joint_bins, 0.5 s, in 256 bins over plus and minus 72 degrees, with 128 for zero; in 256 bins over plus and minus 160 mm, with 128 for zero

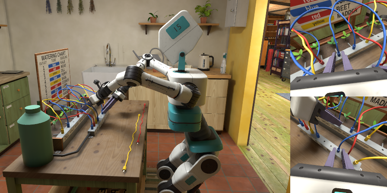R joints 117 37 -127 115 52 -36 73, 566 -81 55, 63 35 -69, 49 -87 0, 24. L joints 114 16 -125 88 60 -35 77, 677 12 93, 73 -28 -63, -36 -93 0, 24. Torso joints 234. Base. Camera 242 1375 570, 3 -96 -27, -100 -4 1

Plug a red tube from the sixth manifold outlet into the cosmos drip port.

129 131 132 131 134 123 121 48 133 130 128 132 133 127 124 48 129 128 128 128
